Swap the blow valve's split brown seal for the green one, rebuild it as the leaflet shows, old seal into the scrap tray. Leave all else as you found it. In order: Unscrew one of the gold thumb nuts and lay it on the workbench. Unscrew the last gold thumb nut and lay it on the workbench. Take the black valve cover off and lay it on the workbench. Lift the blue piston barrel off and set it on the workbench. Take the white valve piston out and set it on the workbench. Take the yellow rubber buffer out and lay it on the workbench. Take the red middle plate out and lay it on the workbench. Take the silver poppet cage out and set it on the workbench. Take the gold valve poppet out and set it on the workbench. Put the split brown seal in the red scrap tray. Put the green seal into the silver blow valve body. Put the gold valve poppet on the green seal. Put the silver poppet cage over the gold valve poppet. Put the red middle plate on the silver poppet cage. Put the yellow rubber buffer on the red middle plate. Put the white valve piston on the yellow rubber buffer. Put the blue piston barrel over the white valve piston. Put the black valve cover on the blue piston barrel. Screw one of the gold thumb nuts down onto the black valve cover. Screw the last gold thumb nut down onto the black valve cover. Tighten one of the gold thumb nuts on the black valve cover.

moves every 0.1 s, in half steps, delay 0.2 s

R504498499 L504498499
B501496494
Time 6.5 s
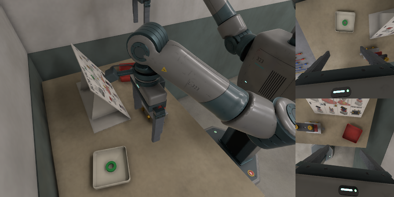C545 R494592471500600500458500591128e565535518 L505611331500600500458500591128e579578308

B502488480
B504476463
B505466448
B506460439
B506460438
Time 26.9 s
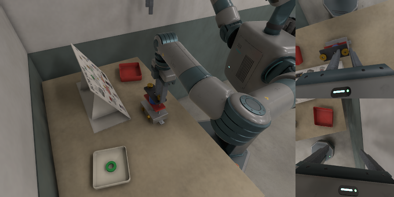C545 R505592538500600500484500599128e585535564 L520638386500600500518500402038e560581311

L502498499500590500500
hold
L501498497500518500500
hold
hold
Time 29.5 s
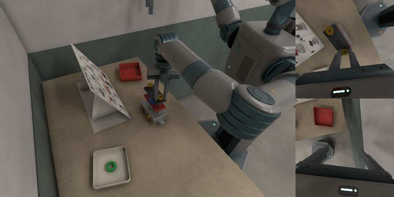C545 R505592537500600500484500599128e585535564 L520638386500600500596500528028e562571312

L502498499501338502500
L502498499501336502500
L502498499501336502500e508466510
L502498499501338502500
L502498499500338500500e509460514
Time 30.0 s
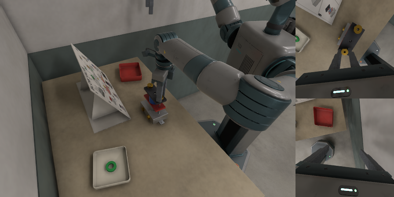C545 R505592538500600500484500599128e585535564 L520638386500600500519500598028e564565313

L502498499500338500500
L502498499500338500500e511458517
L502498499501338502500
L502498499501338502500e511456519
L502498499501352502500
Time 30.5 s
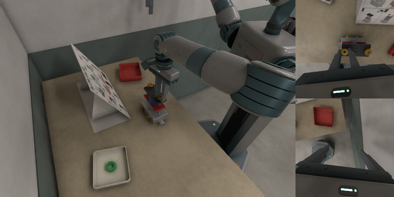C545 R505592538500600500484500599128e585535564 L520638386500600500422500562028e566557316

L502498499500394500500
hold
hold
hold
hold
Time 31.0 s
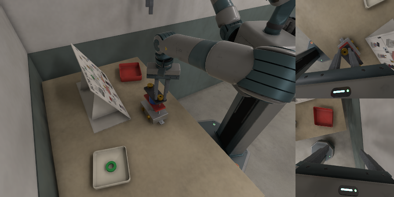C545 R505592538500600500484500599128e585535564 L520638386500600500400500500028e568552318

hold
L503498497501500502514
L503498497501500502510
L503498497
hold
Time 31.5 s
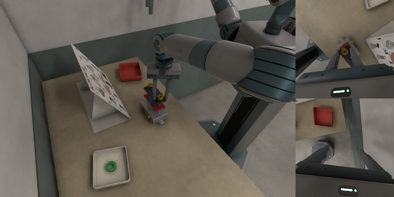C545 R505592538500600500484500599128e585535564 L520638386500600500400500499038e568551318

L502498499500514500500
L502498499500558500500e492516496
L502500499500604500500
L501500497500638500500
L503500497500654500500e484544487
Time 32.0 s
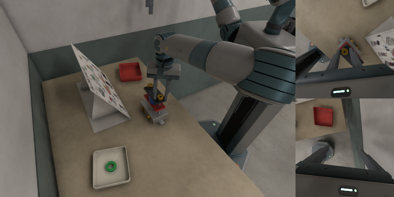C545 R505592538500600500484500599128e585535564 L520638386500600500402500522038e568553317

L503500497500660500500
L503500497498662501500
L502498499498662501500e485542493
L502498499498662501500
L502498499500662500500e487538494
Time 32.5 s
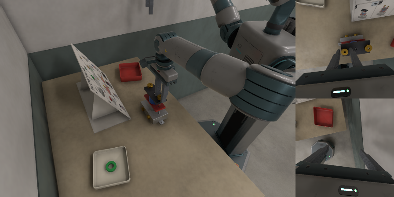C545 R505592538500600500484500599128e585535564 L520638386500600500471500596038e565562314

L502498499500662500500
L503500497500662500500
L503500497498662501500e490534495
L503500497498662501500
L502498499498662501500
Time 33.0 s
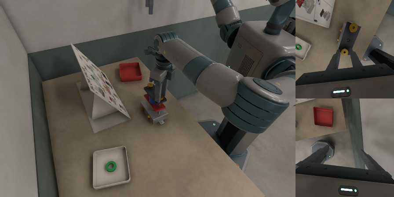C545 R505592538500600500484500599128e585535564 L520638386500600500572500569038e563569312

L502498499500662500500e489532500
L502498499500662500500
L501500497500662500500
L503500497500662500500e491530499
L503500497500662500500
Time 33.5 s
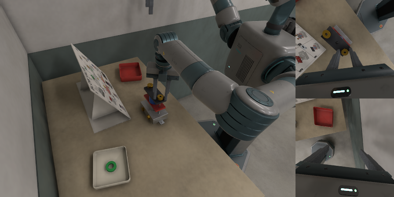C545 R505592538500600500484500599128e585535564 L520638386500600500595500468038e561575311

L504498499500662500500
L502498499500660500500e492526501
L502498499501658502500
L502498499501656502500
L504500499500646500500e494520502
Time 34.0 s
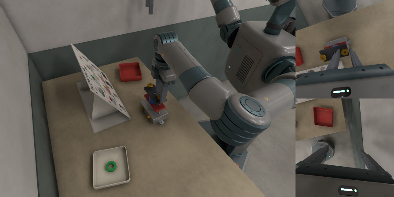C545 R505592538500600500484500599128e585535564 L520638386500600500516500401038e560580311

L503498497500608500500
hold
L502498499
hold
hold
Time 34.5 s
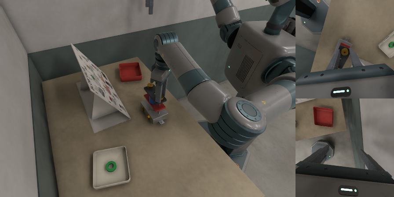C545 R505592538500600500484500599128e585535564 L520638386500600500451500413038e560583311

hold
L502498499500500500484
hold
hold
L504498499
L504498499501494502500
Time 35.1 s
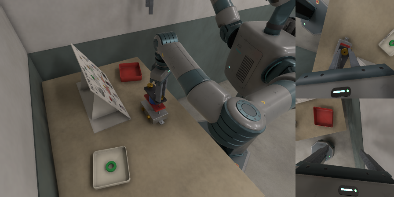C545 R505592538500600500484500599128e585535564 L520638386500600500450500413028e559583311

L504498499501454502492
L504498499500410500500
L504498499500372500500e503482501
L504498499500356500500
L504498499500348500500
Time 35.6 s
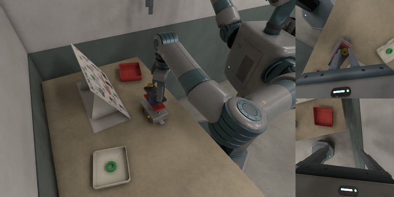C545 R505592538500600500484500599128e585535564 L520638386500600500484500401028e560582311

L504498499500342500500e505474502
L504498499500340500500
L504498499500338500500
L504498499500338500500e506472504
L502498499500338500500
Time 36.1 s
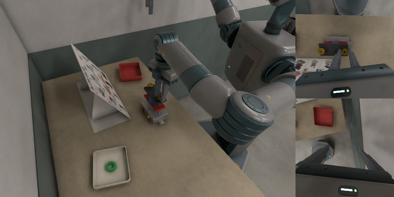C545 R505592538500600500484500599128e585535564 L520638386500600500578500437028e561577311

L502498499500338500500
L502498499500338500500e507470506
L502498499500338500500
L502498499500336500500e508466505
L502498499501336502500
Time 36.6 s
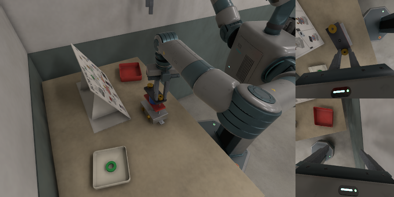C545 R505592538500600500484500599128e585535564 L520638386500600500592500540028e563571312

L502498499501338502500e509464507
L502498499501338502500
L502498499501338502500e510464509
L502498499501338502500
L502498499500338500500e509462514
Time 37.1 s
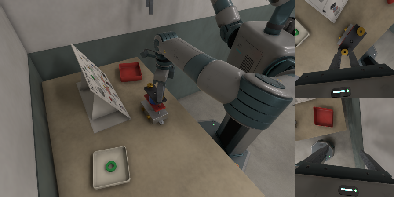C545 R505592538500600500484500599128e585535564 L520638386500600500506500600028e564564313

L502498499500338500500
L502498499500338500500e511458517
L502498499501336502500
L502498499501340502500e513456519
L502498499501376502500
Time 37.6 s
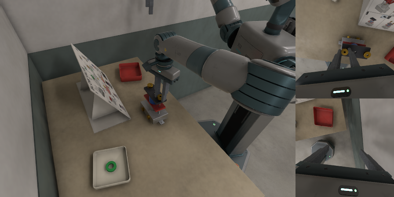C545 R505592538500600500484500599128e585535564 L520638386500600500414500551028e567556316

L502498499501424502500
hold
hold
hold
hold
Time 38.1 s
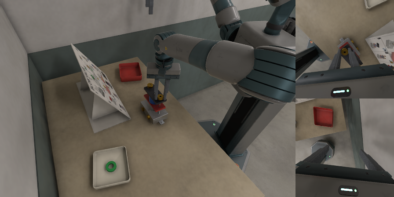C545 R505592538500600500484500599128e585535564 L520638386500600500400500499028e568551318

L504498499501500502514
L504498499501500502510
hold
hold
L501498497500504500500
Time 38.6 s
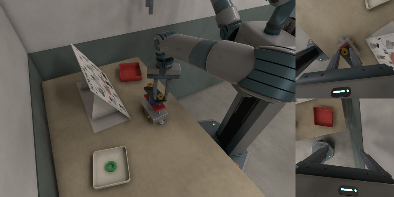C545 R505592538500600500484500599128e585535564 L520638386500600500400500499038e568551318

L501498497500540500500
L501500497500586500500e488528492
L502500499500628500500
L501500497500650500500
L503500497500658500500e484544487
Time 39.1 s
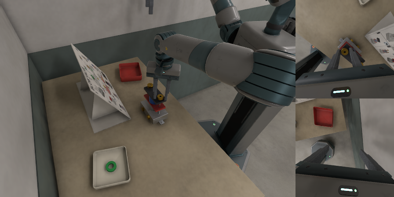C545 R505592538500600500484500599128e585535564 L520638386500600500406500533038e567554316

L503498497500660500500
L502498499500662500500
L504500499498662501500e485542493
L502500499498662501500
L502498499500662500500e488534496
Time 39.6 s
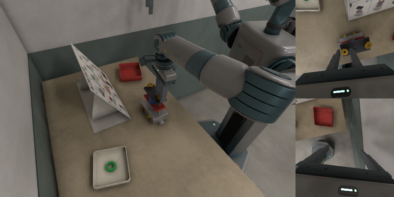C545 R505592538500600500484500599128e585535564 L520638386500600500484500599038e565563313

L501498497500662500500
L501498497500662500500
L503500497500662500500e490534495
L504500499498662501500
L502500499498662501500
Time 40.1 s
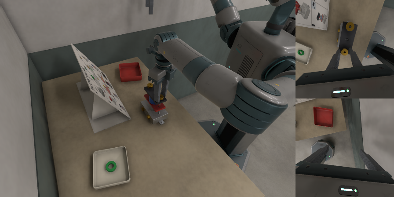C545 R505592538500600500484500599128e585535564 L520638386500600500580500559038e563570312

L502498499500662500500e489532500
L502498499500662500500
L501498497500662500500
L504498499501662502500e493530498
L504498499500662500500
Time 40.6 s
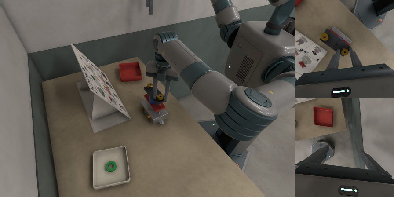C545 R505592538500600500484500599128e585535564 L520638386500600500590500456038e561576312

L504500499500660500500e494524500
L502498499500658500500
L501500497500656500500
L502498499500656500500e492528501
L503500497500626500500
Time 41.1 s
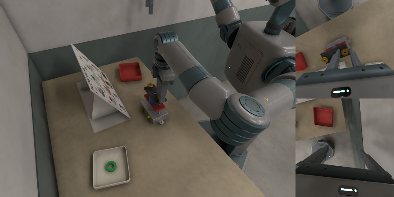C545 R505592538500600500484500599128e585535564 L520638386500600500504500400038e560581311

L502498499500580500500
hold
L502498499500514500500
hold
hold
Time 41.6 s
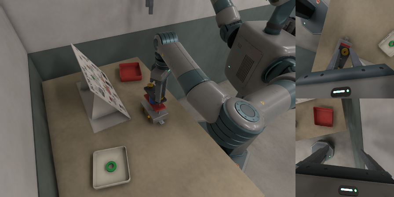C545 R505592538500600500484500599128e585535564 L520638386500600500451500413038e559583312

hold
L503498497501500502484
hold
hold
hold
hold
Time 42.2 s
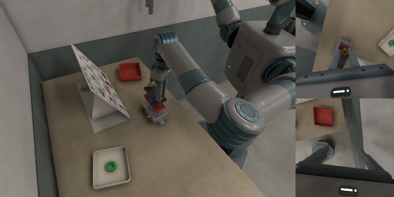C545 R504592538500600500484500599128e585535564 L520638386500600500450500414028e559584311

L504498499500472500492
L504498499500426500500e503486501
L504498499500384500500
L504498499500360500500
L504498499502350499500e505474502
